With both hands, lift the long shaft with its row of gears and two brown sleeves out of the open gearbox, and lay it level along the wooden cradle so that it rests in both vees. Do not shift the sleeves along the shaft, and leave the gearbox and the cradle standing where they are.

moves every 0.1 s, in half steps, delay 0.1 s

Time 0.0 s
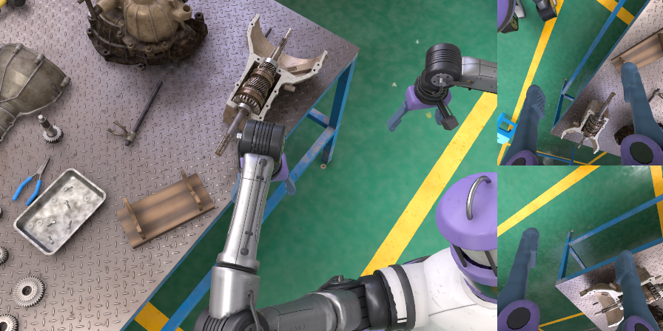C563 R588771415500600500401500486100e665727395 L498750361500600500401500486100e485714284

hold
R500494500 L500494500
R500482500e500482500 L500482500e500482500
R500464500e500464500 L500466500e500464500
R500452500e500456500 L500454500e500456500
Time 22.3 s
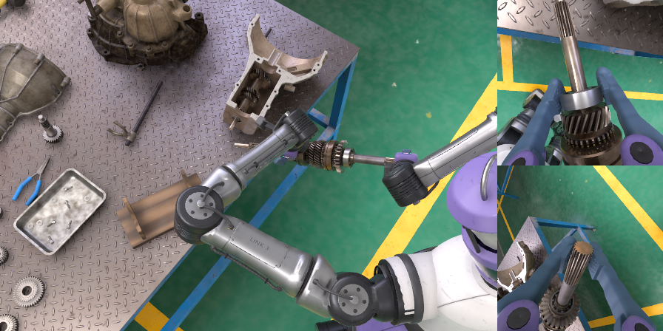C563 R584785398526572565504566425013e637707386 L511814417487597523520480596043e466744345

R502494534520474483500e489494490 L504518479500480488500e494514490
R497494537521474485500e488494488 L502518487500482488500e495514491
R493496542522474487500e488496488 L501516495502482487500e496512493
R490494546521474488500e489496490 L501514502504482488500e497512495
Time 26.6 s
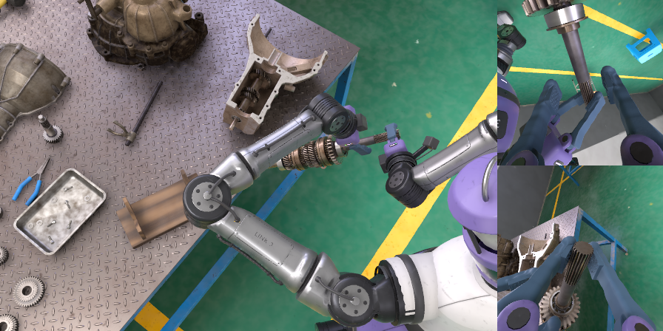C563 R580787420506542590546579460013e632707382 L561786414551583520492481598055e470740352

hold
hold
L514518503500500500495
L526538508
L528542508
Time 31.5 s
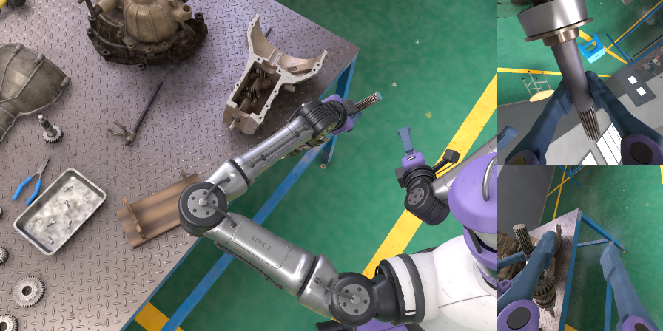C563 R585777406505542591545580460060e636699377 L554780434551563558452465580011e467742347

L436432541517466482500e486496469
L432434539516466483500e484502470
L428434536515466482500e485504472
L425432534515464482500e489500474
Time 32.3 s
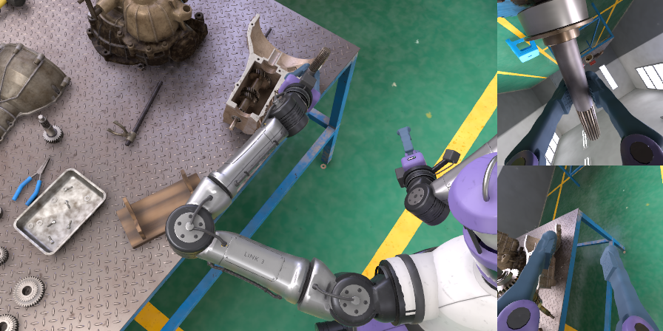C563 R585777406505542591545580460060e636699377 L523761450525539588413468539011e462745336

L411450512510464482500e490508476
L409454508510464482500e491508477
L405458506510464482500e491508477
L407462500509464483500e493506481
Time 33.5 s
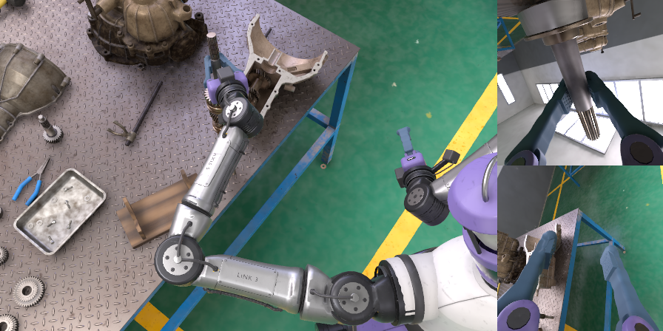C563 R585777406505542591545580460060e636699377 L465749446461525589408501460011e458750324

L424494459505466485500
L426498456505464485500e496496479
L429502452502464485500
L435504450502466485500
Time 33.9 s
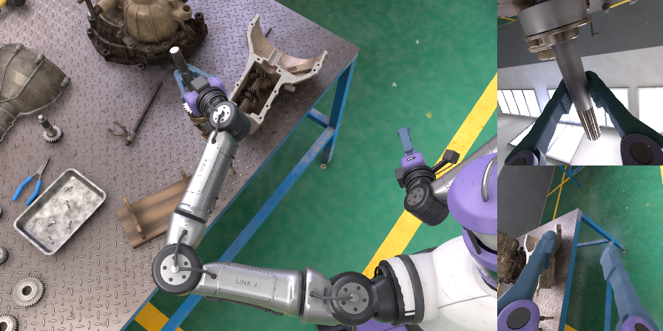C563 R585777406505542591545580460060e636699377 L447751437442528577423512437011e457751320

L438508448502466485500
L442510446502466485500
L445512444501466486500
L450516444501466486500
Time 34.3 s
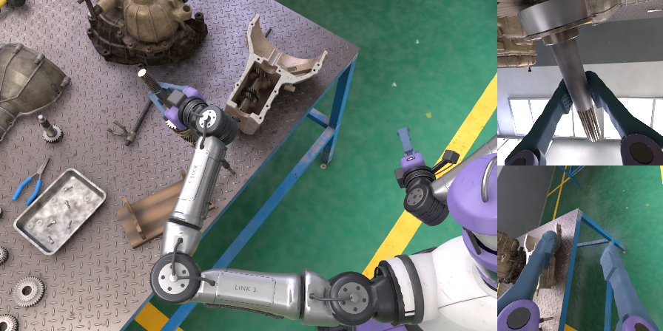C563 R585777406505542591545580460060e636699377 L432755426428535559444522420011e456752316

L455518441500466484500
L461520439500466484500
L465520439498468485500
L473520439498468485500
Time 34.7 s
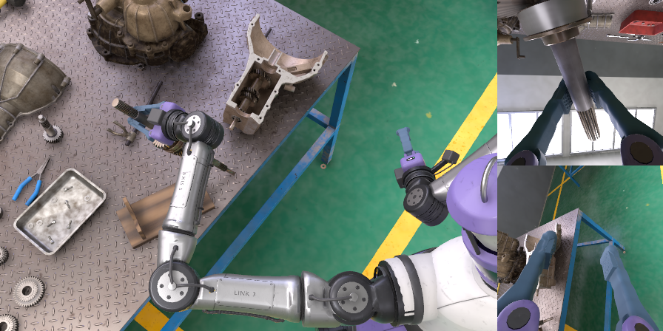C563 R585777405505542591545580460060e636699377 L421762412420545539471527408011e456753312

L479520438498468485500
L485520437496468486500
L487514436496466489500
L488512435496466489500
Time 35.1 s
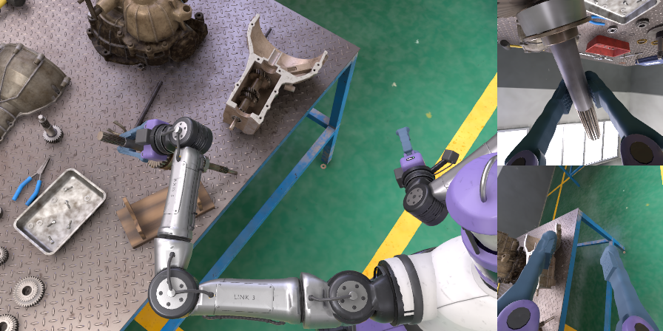C563 R585777406505542591545580460060e636699377 L415770397419557517499527404011e456754309

L492514437496468486500
L493514439495470484500
L494516443494470483500
L491520447493472481500
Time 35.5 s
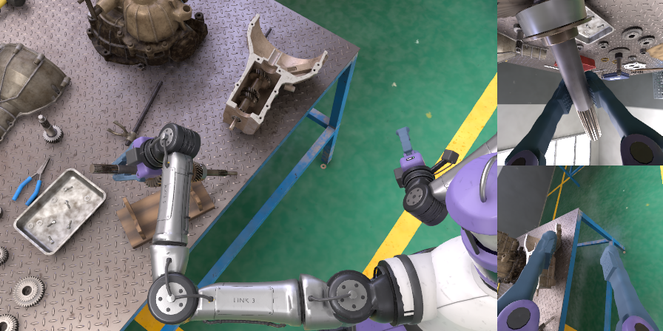C563 R585777406505542591545580460060e636699377 L411779384427568495526522406011e456754307

L488524453492474479500
L483528461493476476500
L480530467492480475500
L480528475493484476500
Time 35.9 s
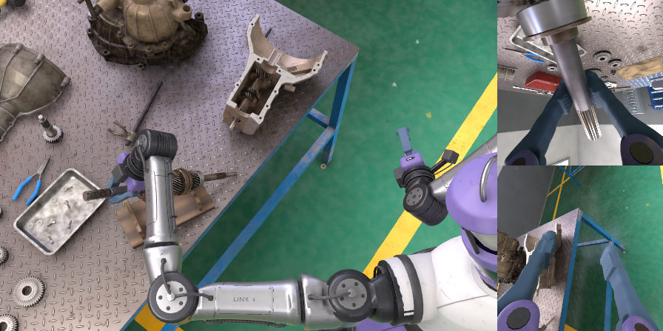C563 R585777406505542591545580460060e636699377 L406790375444580479546508412011e456755309

L482520483494488483500
L493500492497494490500
L502484496
hold
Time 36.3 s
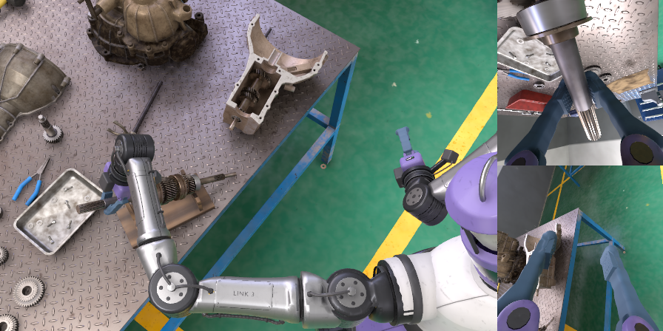C563 R585777406505542591545580460060e636699377 L403796372454585473551501414011e456755312

hold
L500488496502500499500
L496498493504500495500
L492506491508500493500
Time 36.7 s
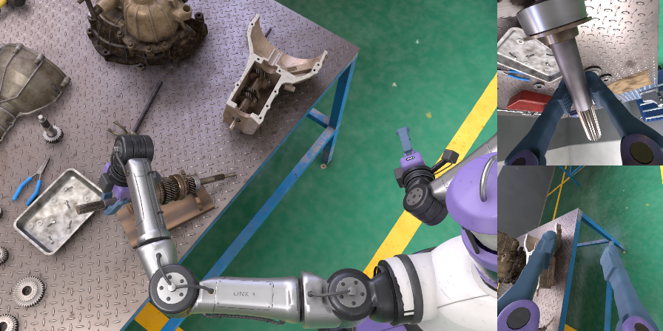C563 R585777406505542591545580460060e636699377 L402798372456586474551501414011e456755311

L489510490508500490500
L485518490510502485500
L480530491514502480500
L479540492514504477500
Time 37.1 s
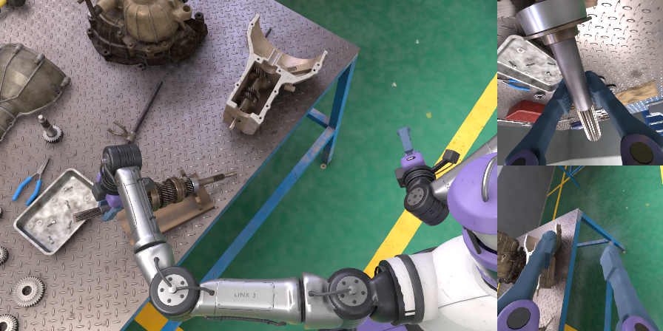C563 R585777406505542591545580460060e636699377 L399804371463591480550501413011e456756310

L478542495514504477500
L482542497514504477500
L485548498515504479500
L489546497514502480500
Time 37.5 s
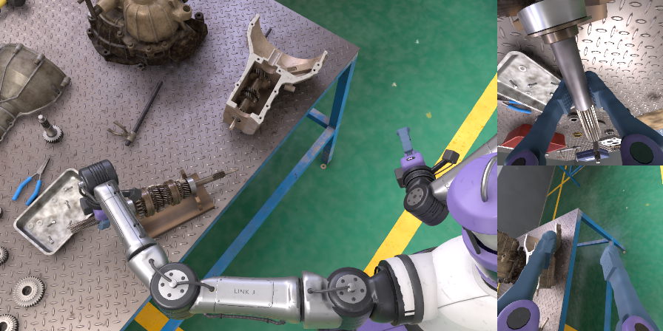C563 R585777406505542591545580460060e636699377 L394818370482598493547503412011e456758313

L495538496511500484500
L498528497509500488500
L498536497507500489500
L497544495504500491500
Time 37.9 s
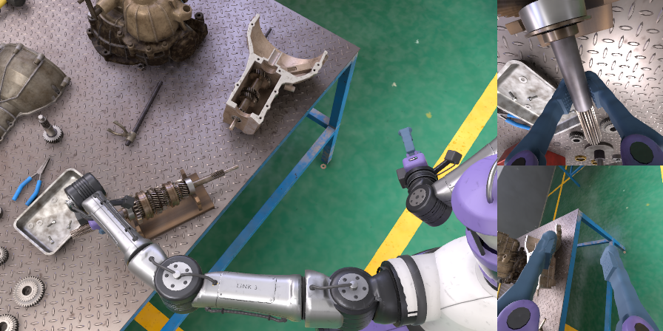C563 R586777405505542591545580461060e636699377 L393823370493600502547506412009e456760317

L497552495500500493500
L499534494
L499530494
L499514494
